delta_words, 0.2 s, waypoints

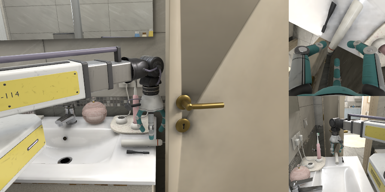R 18 370 743, 0 100 0, 6 0 100, 62, tips 0 -39 147, 34 20 147, -34 20 147. Camera 432, -1 30 95, 100 3 0

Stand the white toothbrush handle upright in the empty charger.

R down 30 tipright 1 open 1t500500500i500500500m500500500
